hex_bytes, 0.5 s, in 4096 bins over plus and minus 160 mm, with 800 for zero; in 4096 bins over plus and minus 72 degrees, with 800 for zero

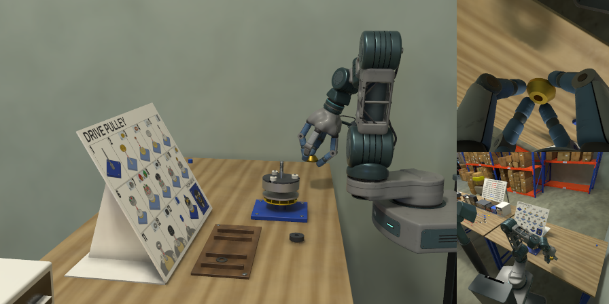R 259 357 1671, -38 91 19, -44 0 -90, 34, tips 0 -27 158, 43 0 160, 0 27 158, -10 0 156. Base. Camera 473, 0 21 98, 100 -1 0

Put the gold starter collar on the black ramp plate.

761BD669D87A8048EFC9C800800800800800800800800800800800800800800800
